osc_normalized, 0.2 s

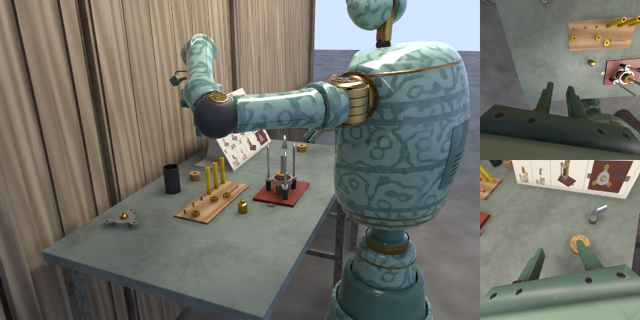R 516 -456 75, 50 50 -71, 70 -72 -1, 62. L 418 332 333, 0 0 -100, -10 -100 0, 26. Base. Camera -323 1127 654, 58 -74 -36, -80 -60 -4

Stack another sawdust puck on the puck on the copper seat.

[0.029, -0.182, -0.053, -0.006, -0.013, -0.186, -0.13, 0.000, 0.000, 0.000, 0.000, 0.000, 0.000, 0.53, 0.000, 0.000, 0.000]
